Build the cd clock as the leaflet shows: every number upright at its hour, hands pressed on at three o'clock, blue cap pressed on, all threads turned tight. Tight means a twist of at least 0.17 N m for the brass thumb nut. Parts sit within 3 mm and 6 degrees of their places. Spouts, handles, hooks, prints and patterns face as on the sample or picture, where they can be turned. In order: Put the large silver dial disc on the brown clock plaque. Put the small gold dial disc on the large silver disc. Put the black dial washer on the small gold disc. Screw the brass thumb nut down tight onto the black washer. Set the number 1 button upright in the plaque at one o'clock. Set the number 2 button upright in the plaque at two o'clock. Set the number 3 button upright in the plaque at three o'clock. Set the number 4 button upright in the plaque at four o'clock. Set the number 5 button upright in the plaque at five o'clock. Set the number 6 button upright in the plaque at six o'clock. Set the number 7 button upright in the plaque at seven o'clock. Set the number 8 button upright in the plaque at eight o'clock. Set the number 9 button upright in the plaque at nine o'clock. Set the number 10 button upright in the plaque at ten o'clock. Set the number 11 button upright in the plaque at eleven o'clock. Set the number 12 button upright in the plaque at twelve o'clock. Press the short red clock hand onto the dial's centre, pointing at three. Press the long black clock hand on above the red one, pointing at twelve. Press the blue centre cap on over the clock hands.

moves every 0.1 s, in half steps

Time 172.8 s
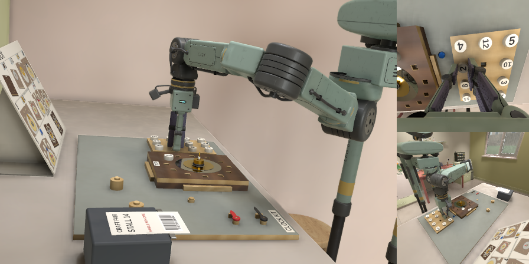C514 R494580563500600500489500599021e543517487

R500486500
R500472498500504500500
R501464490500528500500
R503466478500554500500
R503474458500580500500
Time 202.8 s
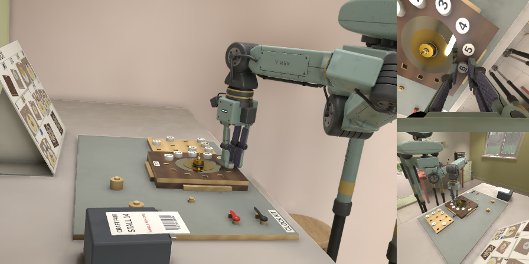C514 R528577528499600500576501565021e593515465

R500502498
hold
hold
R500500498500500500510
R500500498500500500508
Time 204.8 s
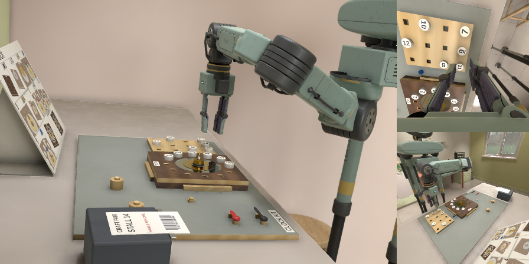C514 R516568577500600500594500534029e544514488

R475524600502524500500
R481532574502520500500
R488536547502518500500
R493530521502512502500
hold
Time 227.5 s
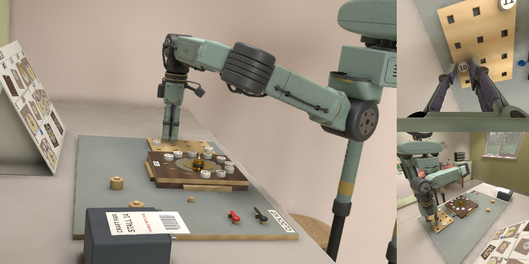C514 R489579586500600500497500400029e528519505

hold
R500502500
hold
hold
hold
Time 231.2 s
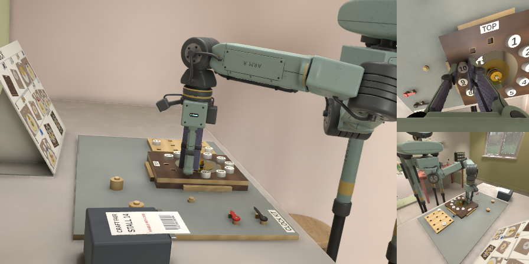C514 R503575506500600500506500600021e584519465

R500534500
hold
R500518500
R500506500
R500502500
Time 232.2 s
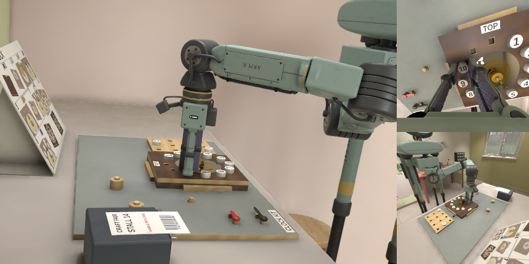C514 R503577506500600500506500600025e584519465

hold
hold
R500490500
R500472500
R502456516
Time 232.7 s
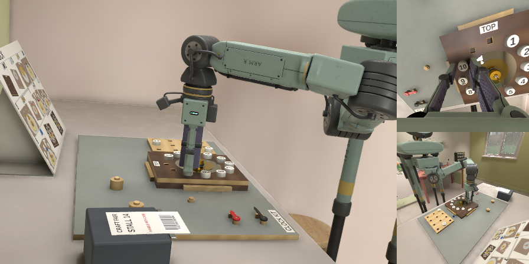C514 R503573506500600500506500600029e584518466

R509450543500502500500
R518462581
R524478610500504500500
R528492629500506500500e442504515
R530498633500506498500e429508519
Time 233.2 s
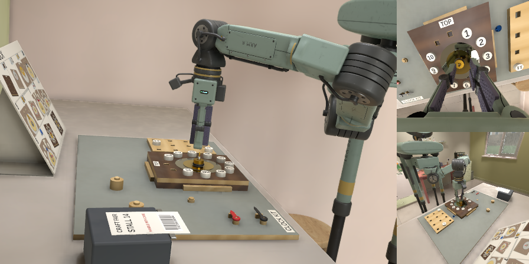C514 R509566530499600500509500600029e577513469

R531502639e422496530
R531506635500504498500e413504535
R530514631502504500500e408512541
R527528620502506500500e413506548
R521536591
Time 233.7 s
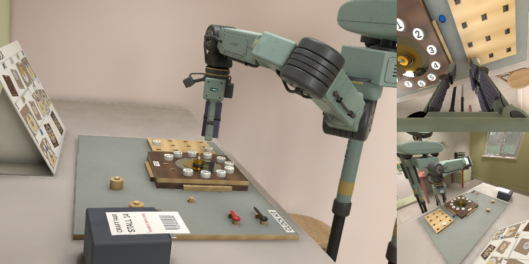C514 R516570563500600499513501599029e556513479

R515542560502504500500
R505536527
hold
hold
R500500500
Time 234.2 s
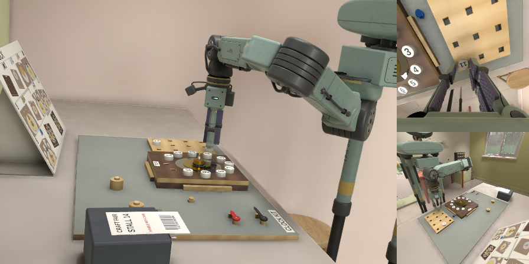C514 R517576568500600500514500599029e549514483

hold
R498504500
R496506500
R494510499
R496514500
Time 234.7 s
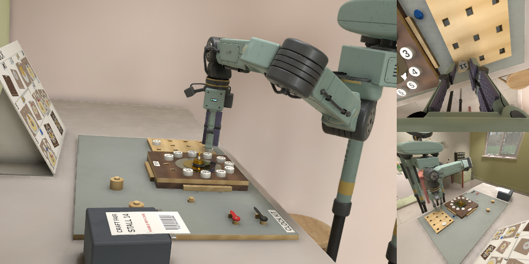C514 R516577568500600500514500599029e549514484

R498514500
R500512500
R500510500500500500471
hold
hold
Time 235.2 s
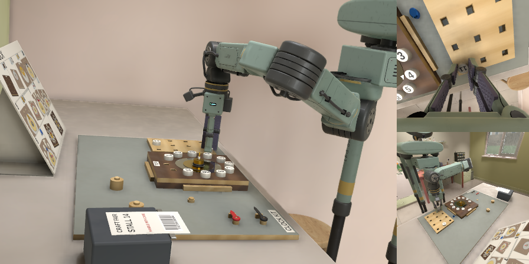C514 R516580568500600500514500599023e549516483

hold
hold
hold
R500492500
R500478500
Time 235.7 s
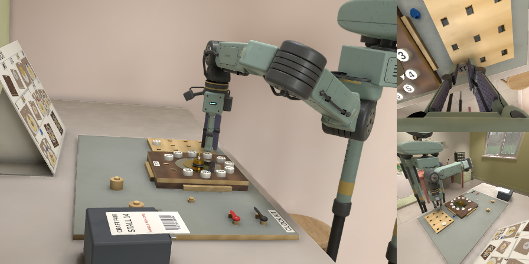C514 R516579568500600500514500599021e549515483

R499464496498516500500
R497460490498544500500
R491460475500574500500
R483464456500596498500
R476472436500608500500
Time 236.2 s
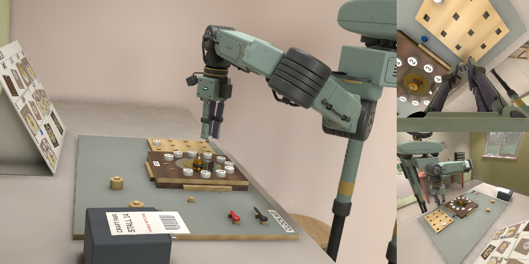C514 R514569562500600500565500576021e550519481

R471480426500614500500
R468488419500616500500
R468494417498614500500
R468498417498614502500
R472500422498608502500e527532479
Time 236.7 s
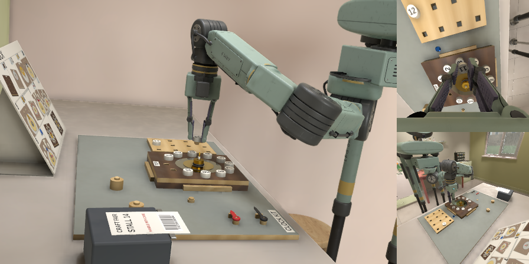C514 R506566541500600501599500487021e556534473

R470500422498606502500e531514482
R471500424498604500500e537496480
R471500426500604500500e536484484
R471500426500606502500e536478486
R471504426500610502500e534478488
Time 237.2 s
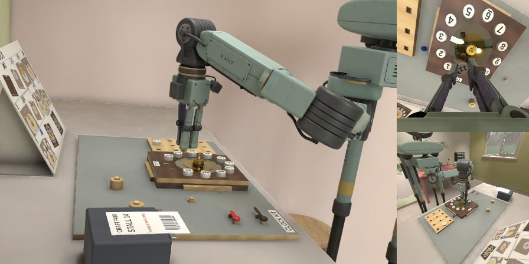C514 R499566524501600500558500418021e565534468

R474510432500612502500e539452493
R479516443500606502500e537446497
R487524462500578502500e520474499
R492530483500542502500
R497524494498518500500
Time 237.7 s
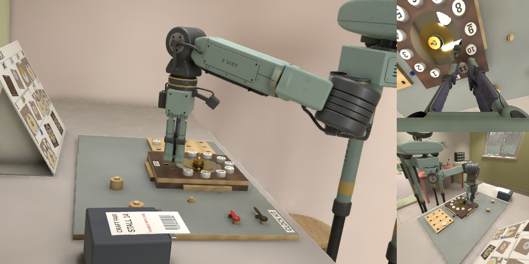C514 R494572511500600500486500401021e571528467

R500508500
hold
hold
R500506500
R502512500
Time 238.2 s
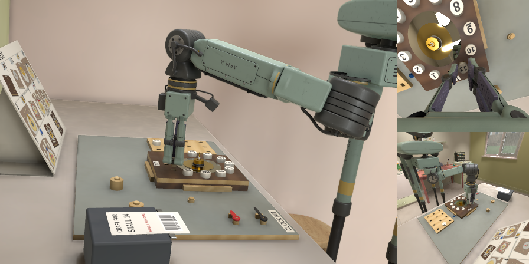C514 R495573511500600500484500401021e571528467

R502516500
R500518500
R500528500
R500536500
R500532500
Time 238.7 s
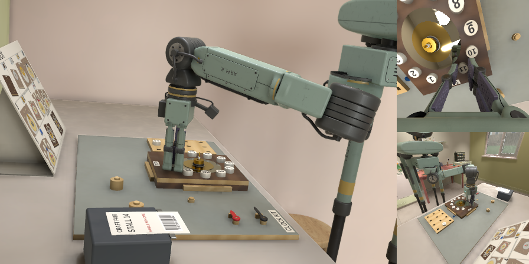C514 R495577511500600500485500401021e571531466

hold
R500518498
R500504498
R500502500
hold
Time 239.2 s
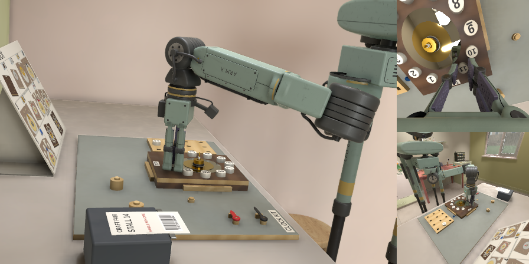C514 R495577511500600500484500401021e571530466

R500502500500500500500
hold
R500502500500500500510
R500502500500500500508
hold
hold
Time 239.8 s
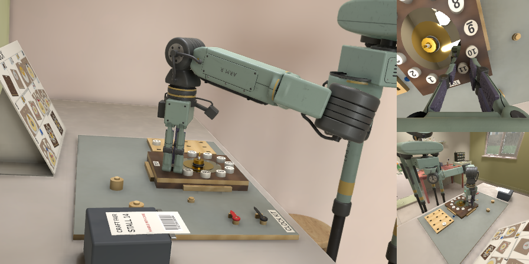C514 R495577511500600500485500401029e571531466

R500498500
R500486500
R500472504
R495462524500494500500
R488460551500488500500
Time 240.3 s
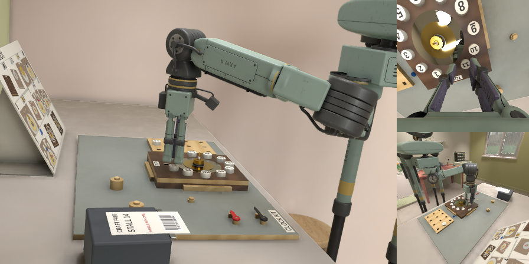C514 R494571514500600500487500401029e570528467

R479470586500482500500
R473484616500478500500
R469494631500476500500
R469500633500478500500
R469502637502478500500
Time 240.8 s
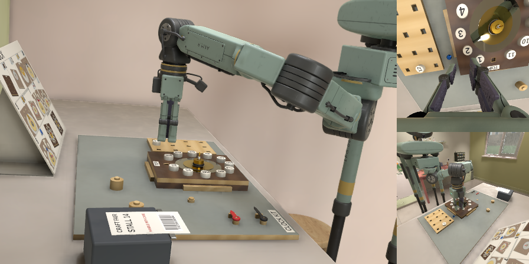C514 R488568541500600499504499400029e552521479

R469504635502476500500
R472514624500476500500
R474524612500478502500
R480536576502480502500
R489538543502484500500
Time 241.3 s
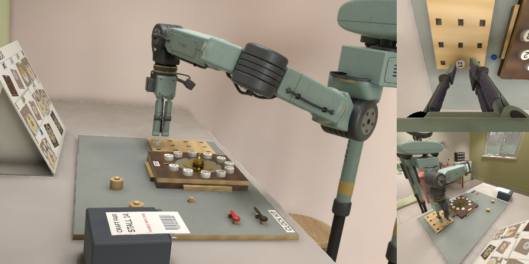C514 R481572571500600499524499403029e533519498

R496526516502490500500
hold
R500502500
hold
hold
R498504498
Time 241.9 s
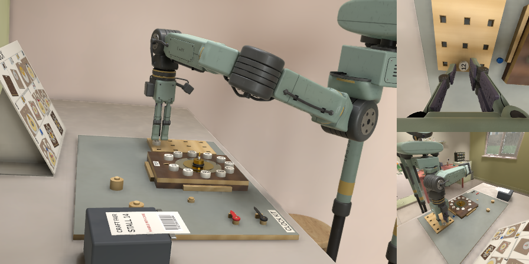C514 R481576573500600500528500404029e532520498

R497508496
R497512496
R498514498e500500500
R500514500
R500512500500500500471
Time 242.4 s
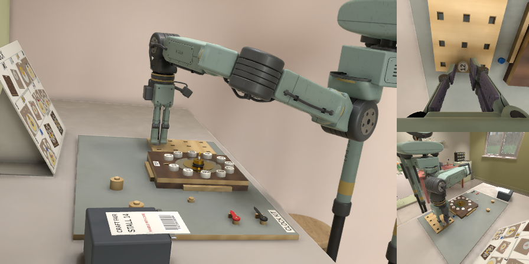C514 R480579572500600500528500404029e532521498

R500508500
hold
hold
hold
hold
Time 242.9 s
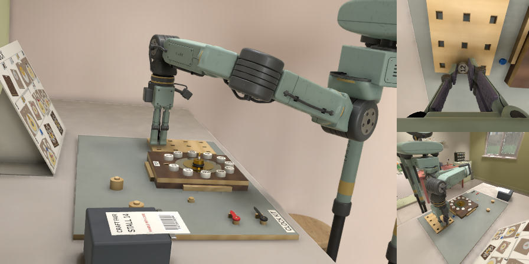C514 R480580572500600500528500404021e532521498

R500498500
R500486500
R500470498500498500500
R502458482500482500500
R507454463500462500500
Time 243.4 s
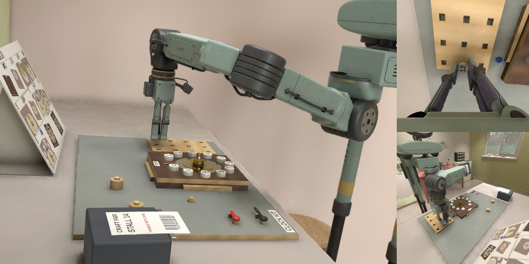C514 R480575571500600500532500405021e533519498

R513462429500440500500
R520474404500426500500
R522488386500420500500e569500432
R523494382500420498500e569512434
R521500382500420498500e572508441
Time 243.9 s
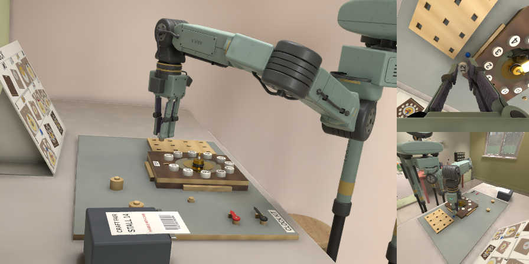C514 R485569547499600501581501442021e549516483

R523500384498420498500
R522502392498418500500
R517508409498422500500
R512518433500432500500
R507522457500446498500e524510485
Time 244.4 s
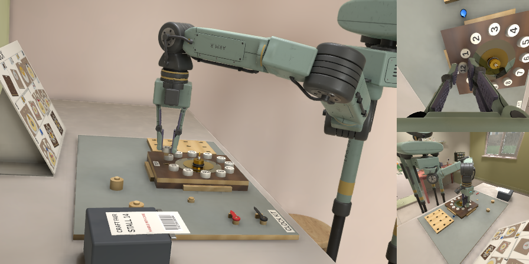C514 R490570522500600500600500506021e566514473

R502516482500470500500e507514491
R501508494e500510496
hold
hold
R500504500500498500500
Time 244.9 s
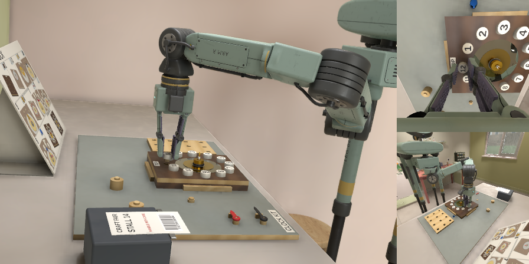C514 R490573520500600500598500519021e567516472

R500510500500494500500
R500516500
R500520500
R500530500
R500538500
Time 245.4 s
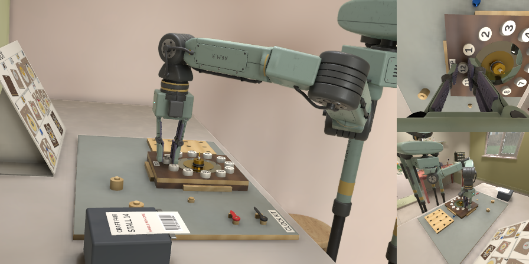C514 R490576520499600500598501522021e567517472

R500534500
R500530500500500498500
R500518500
R500506500
R500502500
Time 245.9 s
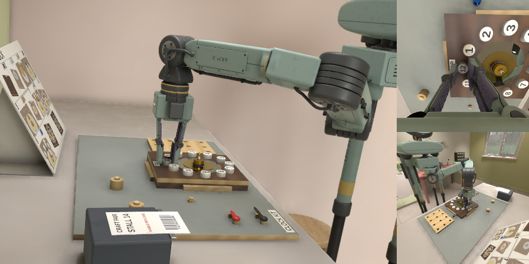C514 R490577520499600500598501522021e567518472

hold
hold
R500502500500500500510
R500502500500500500508
hold
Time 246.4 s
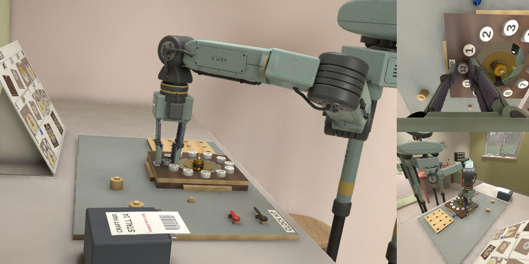C514 R490577520500600500598500522025e566518472

hold
R500494500
R500480500
R505468491500500500495
R518460472
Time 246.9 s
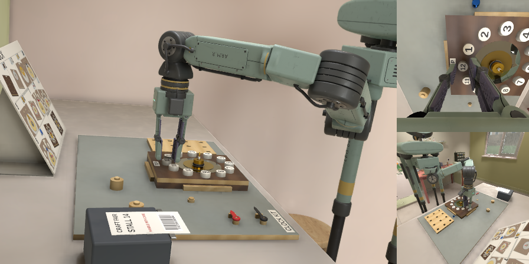C514 R490573520500600500598500522026e567516472

R533464444
R551476416
R561490397
R564498391
R567500387
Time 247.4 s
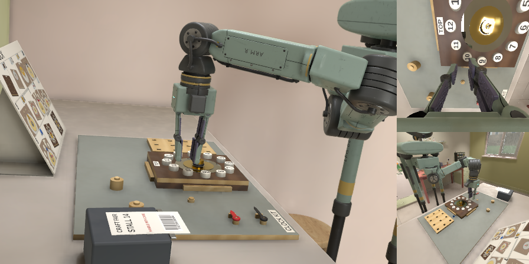C514 R503568498499600500598501522024e587517466

R567500387
R567504387498498498500
R567508385
R564518395500498500500
R558530407
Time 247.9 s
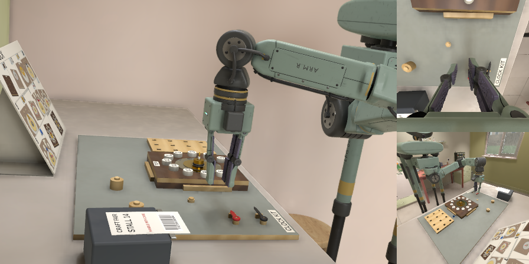C514 R519569470500600500597500523024e609522463

R543540427
R526544455
R510534481
R503518494
hold
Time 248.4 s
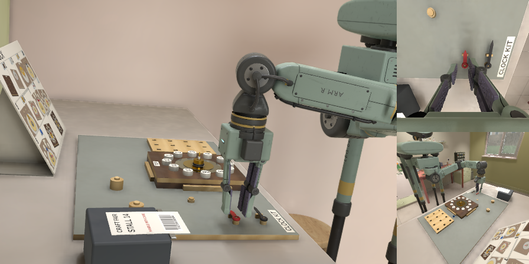C514 R526578459500600501597500523024e616528462

hold
hold
R504508500500502500500
R506516501500506500500
R506518501
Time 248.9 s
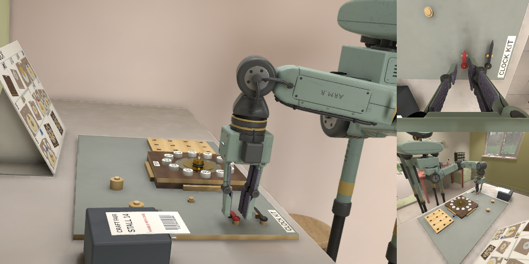C514 R526579460500600500598500522024e616529462

R502516502
hold
hold
hold
R500500498500500500476
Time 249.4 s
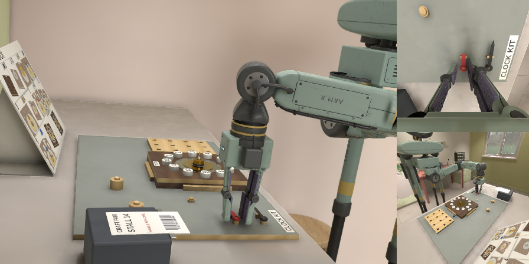C514 R527581460500600500598500521024e617530462

hold
hold
hold
hold
hold
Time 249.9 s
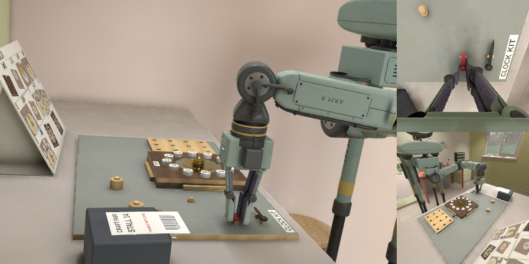C514 R527581460500600500598500521013e617530462

hold
hold
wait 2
R500488502
R500474502
R497454510
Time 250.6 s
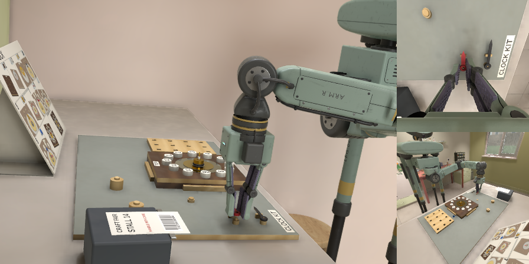C514 R527579460500600500598500521013e617529462

R493442521
R485436553
R475440584
R468456609
R467474617
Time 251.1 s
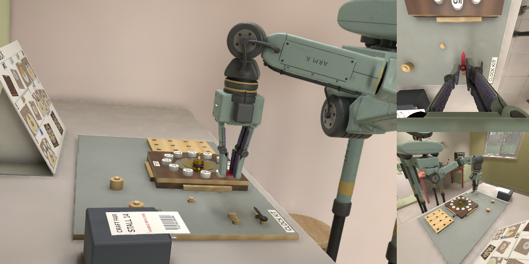C514 R522565475500600500598500521013e611520464

R464486625
R464494625e436466510
R464500626
R464502625
R467504617e410508507
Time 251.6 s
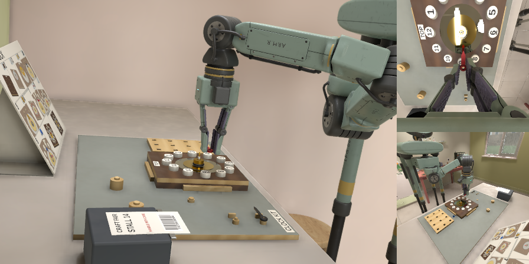C514 R513563510500600499598500521013e594512467

R471508601e414518507
R478518576
R486524547500500500500
R494518519
R497508506
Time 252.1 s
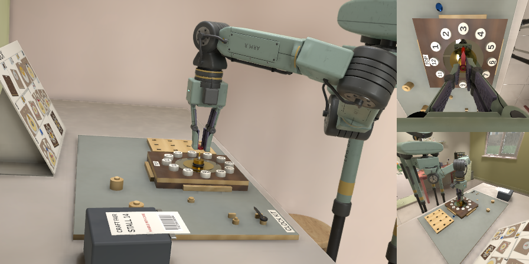C514 R509567524500600500598500521013e579514468

hold
hold
R500504500
R500510500500498500500
R500518500
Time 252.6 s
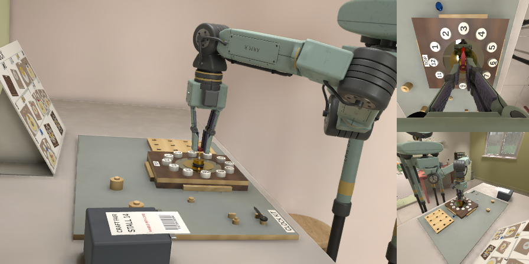C514 R509569524500600500598500522013e580514468

R500524502
R500522502
R500516500
R500512498
R500508500
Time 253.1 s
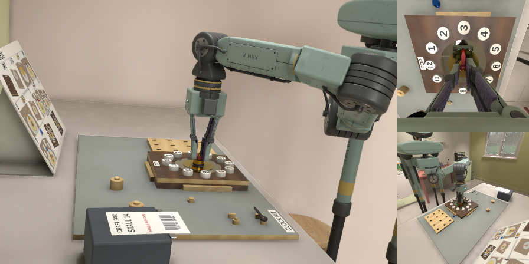C514 R509573524500600500598500522013e579516468

R500506500
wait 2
R500514500
R500522500
R500528500
R500534500
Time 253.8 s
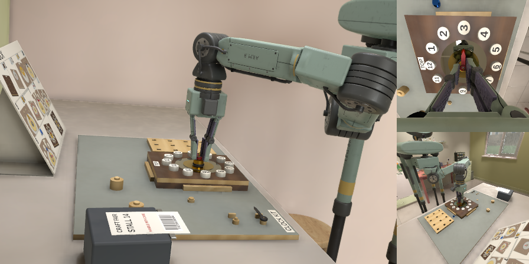C514 R509573524499600500598501522013e579516467

hold
R500530500
R500518500
R500504500
R500502500
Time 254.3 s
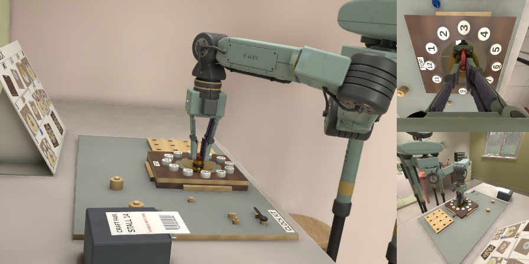C514 R509573524500600500598500522013e579516468

hold
hold
R500500500
R500498500
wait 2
R500498500500500500510
R500498500500500500509
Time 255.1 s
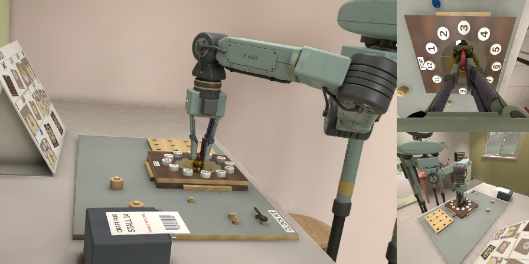C514 R509573524500600500598500522016e579516467

hold
hold
hold
hold
R500478500
R502458496
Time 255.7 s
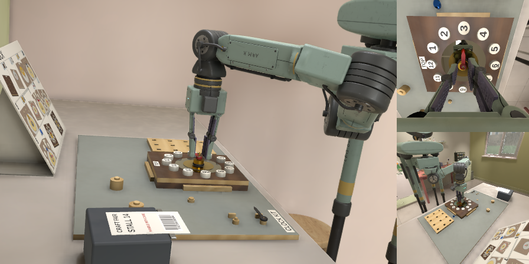C514 R509570524500600500598500522022e579516468

R513448473500500500503
R527454445
R543470415
R553484396
R557496386
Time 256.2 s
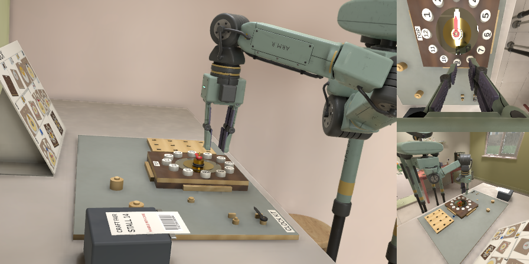C514 R518562506499600500598501522025e595516465

R557500384
R557504384
R559508386e594500510
R559518386e589494515
R556528390e573512511
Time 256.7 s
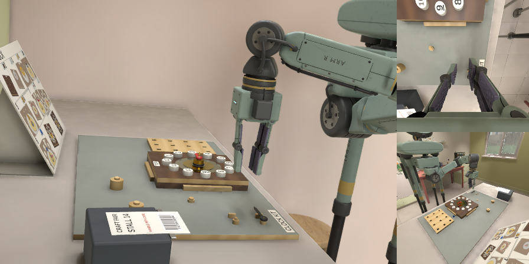C514 R533564476500600500598500522025e619520465

R548548403e556534505
R536562426e540542501
R522564454
R511552479
R503528494
